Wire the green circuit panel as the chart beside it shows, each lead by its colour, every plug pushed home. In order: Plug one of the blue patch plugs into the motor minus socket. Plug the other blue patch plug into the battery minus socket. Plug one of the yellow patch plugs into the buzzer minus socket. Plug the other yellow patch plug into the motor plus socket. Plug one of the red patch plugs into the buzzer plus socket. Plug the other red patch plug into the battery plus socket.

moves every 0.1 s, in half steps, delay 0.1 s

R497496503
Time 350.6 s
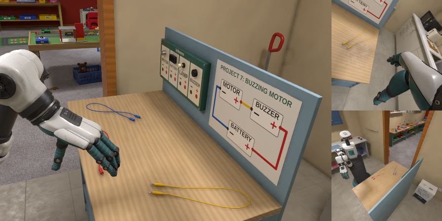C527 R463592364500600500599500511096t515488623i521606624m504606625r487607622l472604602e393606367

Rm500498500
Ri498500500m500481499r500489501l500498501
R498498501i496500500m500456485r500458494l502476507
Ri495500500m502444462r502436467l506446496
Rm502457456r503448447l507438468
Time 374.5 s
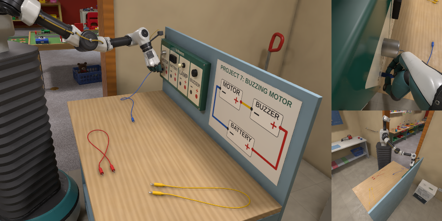C527 R497625621538584539526531408000t513537605i518557608m506545563r490543556l478541551e405578582

R513492506500510500500
hold
Rt508522486
R512494504501500497500
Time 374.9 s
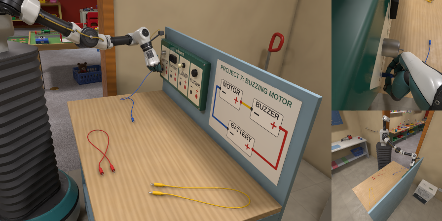C527 R498625621540584537521531407000t512537605i518557608m506545563r490543556l478541551e405576584

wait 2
R508494504
R503494501t508515491i504484488m500499502r500499502l501500501
R500494500t506503499i501497496m500498507r500498506l501499503
R497494499t505493502i499507499m500500508l501498507
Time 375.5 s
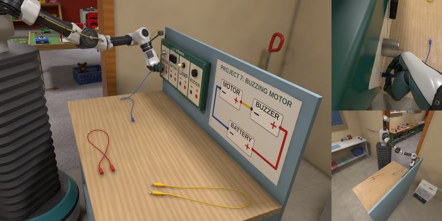C527 R498625621540584537522531407000t512537605i518557608m506545564r490542557l478541551e405577583

R498494501t505491503i499509500m500499508r500499507l500498505
R496494499t504491503i499509501m500500505
R486490496t501496500i499504500m500499503r500499503l500500502
R478484491t500500499m500500502r500500502
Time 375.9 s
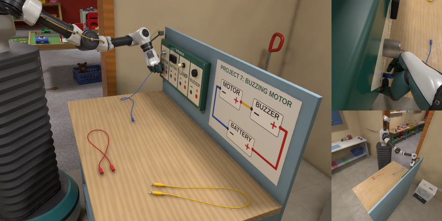C527 R498625621540584537522531407011t518528608i517566608m506543573r490540564l478539557e405578582

R468476486i500499500r500500502
R460470482r500500501l501500502
R453464480
R453464480t499495500i499505500
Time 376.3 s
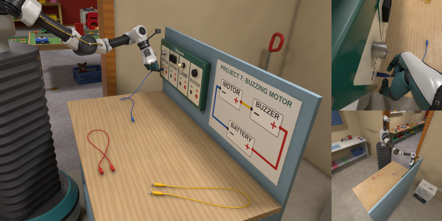C527 R492621618540584537522531407010t518529607i517566608m507543574r490540566l479539559e402586575

R456466481
R461472484
R473480490
hold
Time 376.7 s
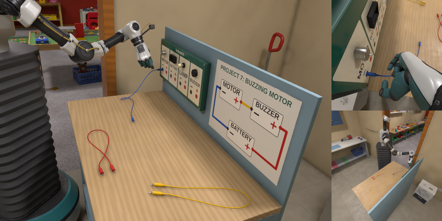C527 R484615615540584537522531407018t517524607i517571608m507543574r490540566l479539560e401590570

hold
hold
hold
B500500499
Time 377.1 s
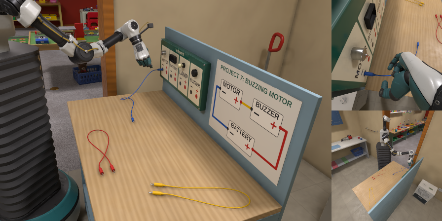C527 R484615615540584537522531407018t517524607i517571608m507543574r490540566l479539560e401590570

B501502491
B503505475
B506509458
B508512444
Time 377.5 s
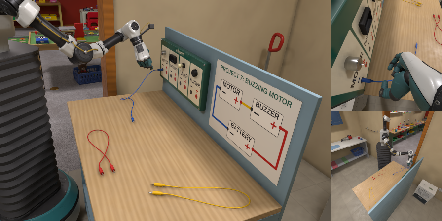C527 R486615605542584535515531406018t517524607i517571608m507543574r490540566l479539560e400590566

B509514436
B509515430
B509514433
B508513440
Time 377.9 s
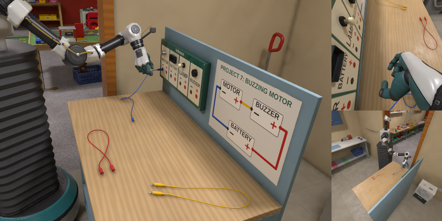C527 R487615576548584526497531405018t517524607i517571608m507543574r490540566l479539560e396590554

B507510453
B504506469
B502503486
hold
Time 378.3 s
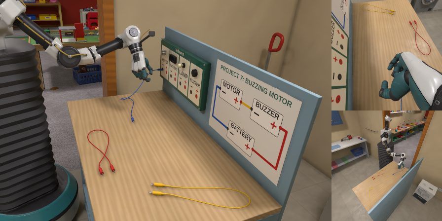C527 R487615561551584521488531406018t517524607i517571608m507543574r490540566l479539560e393590548

hold
hold
hold
R480514490496506501500
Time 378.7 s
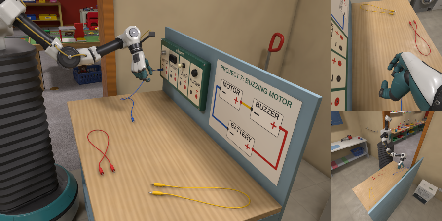C527 R487615561551584521488531406018t517524607i517571608m507543574r490540566l479539560e393590548

R461534478491514505500
R444554466486522509500
R439560464485526512500
R436564463481528513500
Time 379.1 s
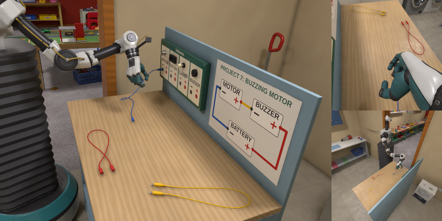C527 R478624555548587509475523406018t517524607i517571608m507543574r490540566l479539560e388595546

R436564463481530513500
R437562464481530513500
R439562464481530513500
R450562471483526512500
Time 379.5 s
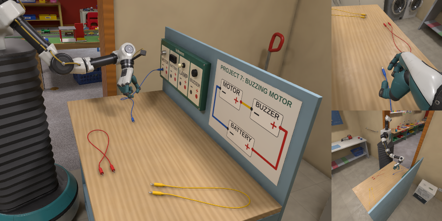C527 R466637547541591489456509411018t517524607i517571608m507543574r490540566l479539560e384598547

R461562478486520509500
R477554489491514505500
R488544496495508504500
R496524501
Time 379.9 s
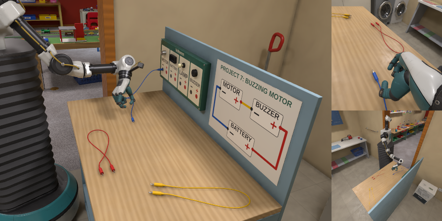C527 R461648544535591478446500416018t517524607i517571608m507543574r490540566l479539560e383598550

hold
R498498501
hold
hold
R510510486499502498500
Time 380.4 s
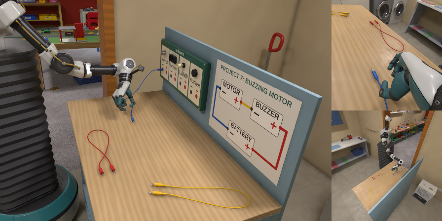C527 R461650544534591478446500416018t517524607i517571608m507543574r490540566l479539560e383598551

R524524471
R530534464
R527536468
R514534480
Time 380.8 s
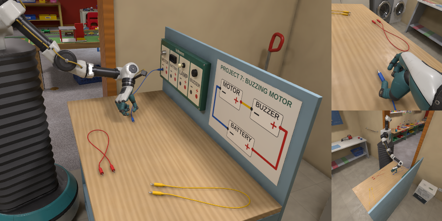C527 R466656538534591477445500416018t517524607i517571608m507543574r490540566l479539560e388594553

R505532490
R499526498
R496518501
R496508501
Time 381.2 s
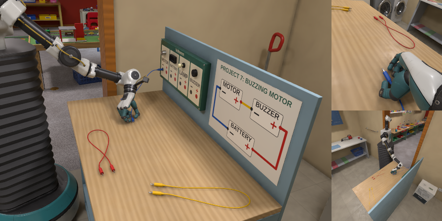C527 R468662537534591477445500416018t517524607i517571608m507543574r490540566l479539560e392590557

hold
Rt500499500
Rt501505500i501495500
hold
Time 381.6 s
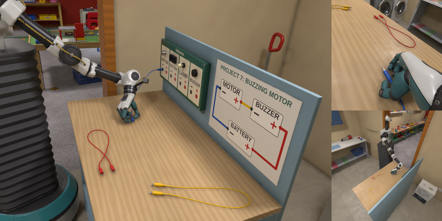C527 R468662537535591478445500416017t517524606i517570607m507543574r490540566l479539560e392590557

Rt500504500
Ri500495500
Rt499501500
Rt499502500i500495500
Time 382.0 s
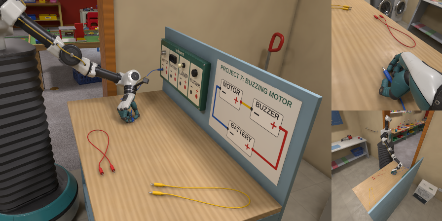C527 R468663537535591478445500416010t518528606i518564607m507543574r490540566l479539560e392590557

Rt500503500i501495500
Rt500504500
Rt500504500i501495500
R496498499t500501500i500495500
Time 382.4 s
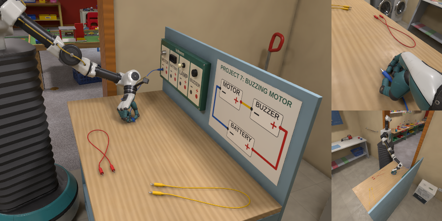C527 R468663537535591478445500416005t518531606i519559608m507543574r490540566l479539560e392589557

Ri500499499r500500499
Rt500504498i500497497m500500497r500500497l500500498
Rt501508496i501494496
Rm500500497r500500497l501500497
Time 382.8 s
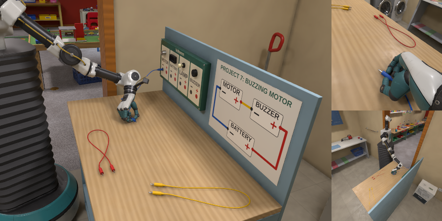C527 R468663537535591478445500416001t518534605i519557606m507543572r490540564l479539558e392589557

Rt500506498i501494498m500500497r500500497
Rt500502500i501496499m500500497r500500497l501501497
Rt500501501i501497500m500500497r500500497
Rt500502500i500496499m500500497r500500497l500500498
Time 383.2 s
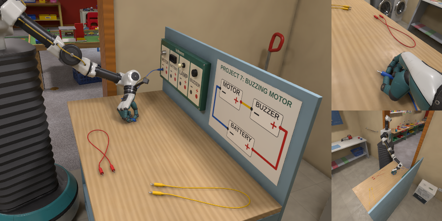C527 R468663537535591478445500416000t518535605i519557607m507544569r490540561l479540555e392589557

Rt500503499i500495498m500500497r500500497l500500498
Rt500504498i501494496m500500497l500500498
R496494499t501506497i502493496m500500497r500501498l500501498
R496486499i502492496
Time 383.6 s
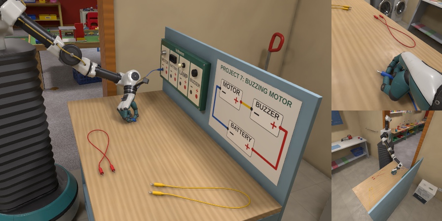C527 R468663537534591478445500416000t518535605i519557607m507544565r490540558l479540553e392590557

R497470499t501505498i501493497m500501498r500501499l500501499
R497454499t501502500i500496498r500501499l500501499
R497440499504496499500t500501500m500501499
R497432497508490499500i500497498r499502499
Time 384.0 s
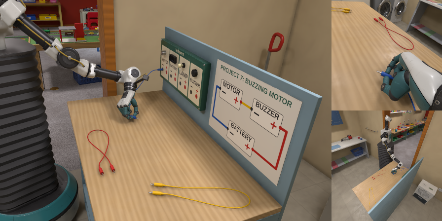C527 R468656537535591478446501416001t518534606i519556608m507545563r490541557l478541551e389594552

R501424491512486498500t500502499
R504418486516482497500t501503498i501495497
R511412477518478496500t501504498
R517412469520476497500t501503498
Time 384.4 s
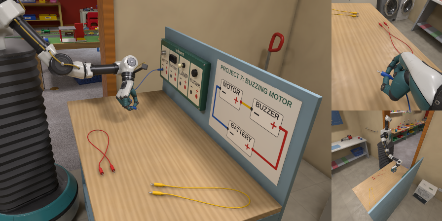C527 R469642535538592491456510411001t518534606i519556608m507545563r490543556l478542551e386597537

R519418468518478498500t501504498
R517426471515482499500t500501499i500497498
R511448482508488499500
R506472492
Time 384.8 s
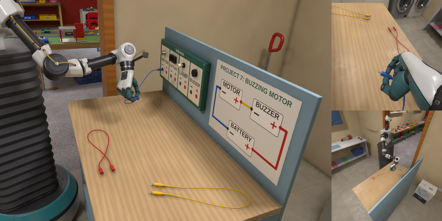C527 R472628530539592505467519407001t518535606i519557607m507545563r490543556l478542551e388593523

Rm500500501
hold
R498496501
B500500501
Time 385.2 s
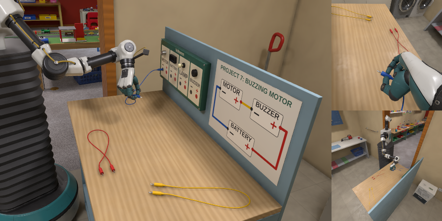C527 R473627530539592506468519407001t518535606i519557607m507545564r490543556l478542551e388592522

B498496509
B494489524
B490482541
B486475556
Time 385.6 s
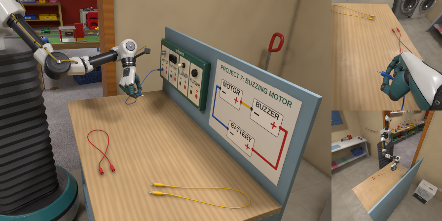C527 R476627537539592508474519405001t518535606i519557607m507545564r490543556l478542551e392592523

B484471565
B484469569
B485470567
B486474559
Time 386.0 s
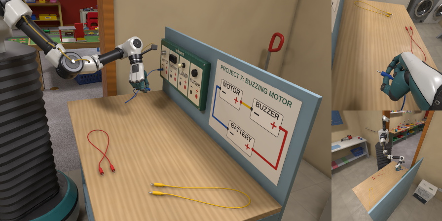C527 R484627556536592516492520402001t518535606i519557607m507545564r490543556l478542551e404592528

B489479548
B493486532
B497494515
hold
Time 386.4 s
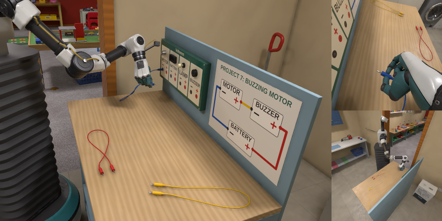C527 R487627569534592519502519402001t518535606i519557607m507545564r490543556l478542551e410592532

hold
hold
hold
hold
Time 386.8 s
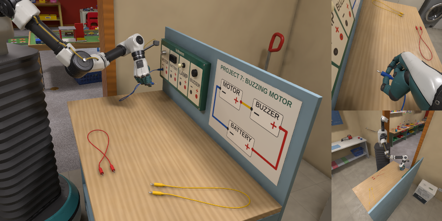C527 R486627569535592519502519402001t518535606i519557607m507545564r490543556l478542551e410592532

hold
hold
hold
hold
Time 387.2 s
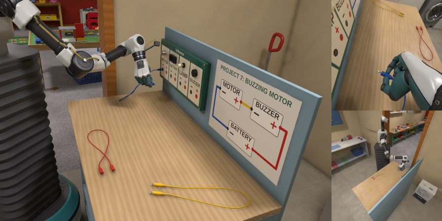C527 R487627569535592519502519402001t518535606i519557607m507545564r490543556l478542551e410592532

hold
hold
R486490520504490499500
R473480539506480500500
R464476555508470499500
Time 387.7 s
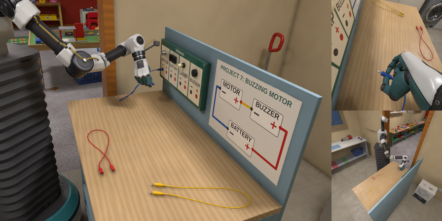C527 R485627571534592521506521402001t518535606i519557607m507545564r490543556l478542551e409593532

R468476555510466499500
R495484553510464499500
R526492546510466499500
R551502538510468499500
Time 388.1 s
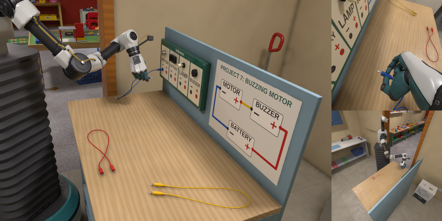C527 R482623582528590534527526407001t518535606i519557607m507545564r490543556l478542551e408594533

R558506529510472499500i501496498
R554506522t501503499i501495497
R543504515i501494497m500500499
R524500509t501505498i501493496
